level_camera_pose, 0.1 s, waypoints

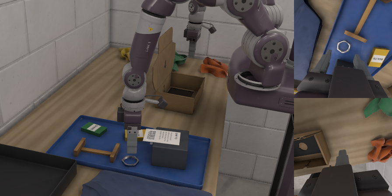R 245 527 1601, 0 100 0, 31 0 95, 0. L -12 596 910, 1 100 0, -2 0 100, 68. Base. Camera 1476, 2 44 90, 100 -6 0
R561632650500600500531500595000 L497649478501600500498500600068 B500500500

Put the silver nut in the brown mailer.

R561632650500600501531499595000 L498657477501600500499500600068
